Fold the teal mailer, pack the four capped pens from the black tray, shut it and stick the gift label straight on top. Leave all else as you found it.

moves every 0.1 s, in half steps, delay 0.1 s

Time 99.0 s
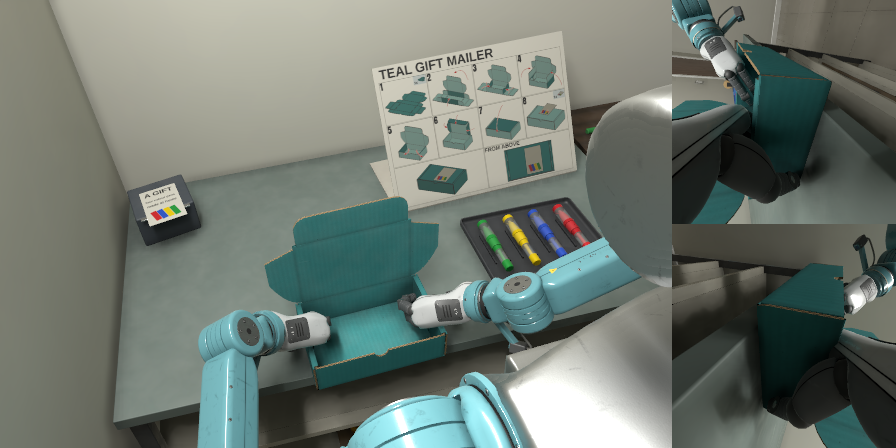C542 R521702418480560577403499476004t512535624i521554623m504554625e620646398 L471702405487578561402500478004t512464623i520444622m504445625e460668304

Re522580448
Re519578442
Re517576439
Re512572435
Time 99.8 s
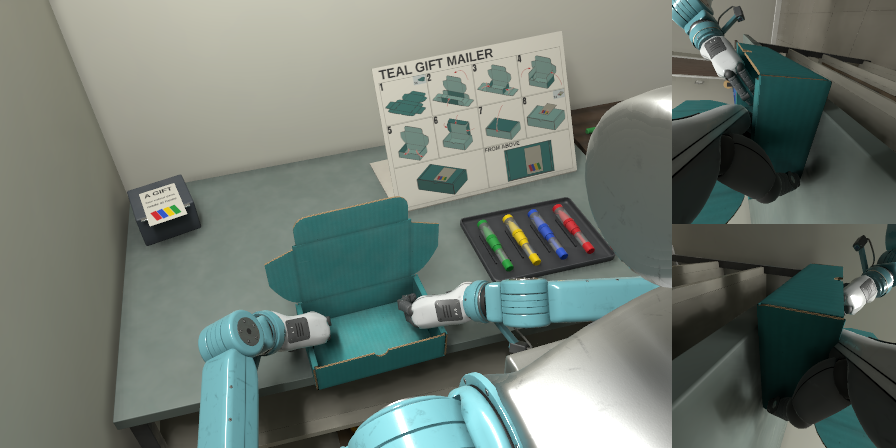C542 R521702418480560577403499476005t512535624i521554623m504554625e625664383 L471702405487578561402500478004t512464623i520444622m504445625e460668304

hold
R500514502502500498500 L498516500492498499500t505484494i501505499m500508497
R500502502491498495500t505520493 L498508500490496500500t505483494
R498498502485498496500 L496502501490496498500
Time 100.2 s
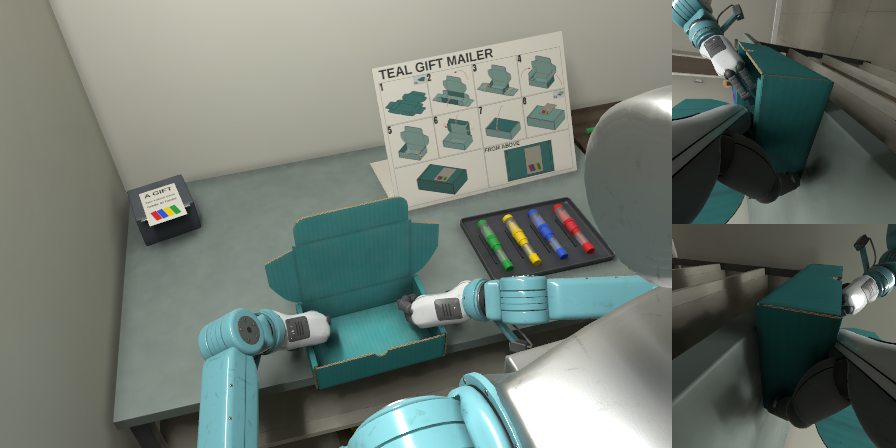C542 R521702418481564574403500475004t512535624i521554623m504554625e624663385 L471702405486580559403500477004t513463623i521444623m504445625e460668305

R498498502479500495500 L496498501490496498500i500506498m501509496
R498498502473500494500 L496496501486498498500
R499496504469500493500 L499496504483500496500
R506498511466500491500 L503498508
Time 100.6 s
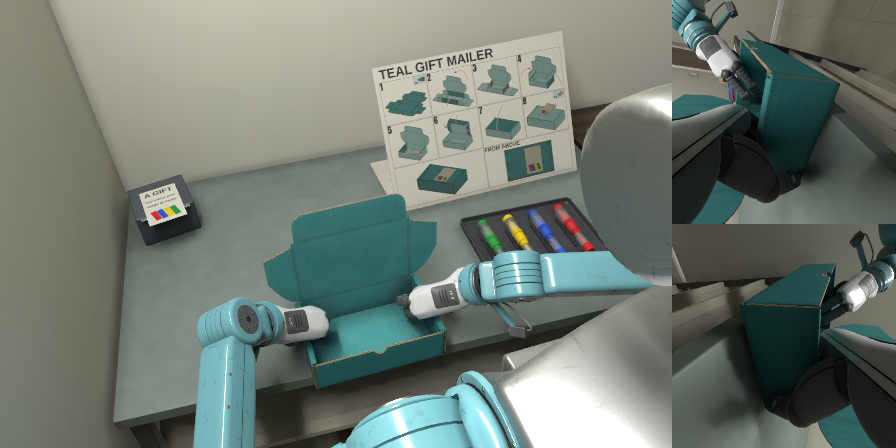C542 R521701418484577561403500475004t513536624i521555623m504555626e623656391 L471701405487585551403500476004t513463623i521444623m505444626e459667309

R513500516466502491500 L512500514496500499500
R524502527479502495500t504518493i499493497m501491496 L524502527
R536504535491502497500 L534502537498502500500
R543506542498504498500 L540502547500504500500
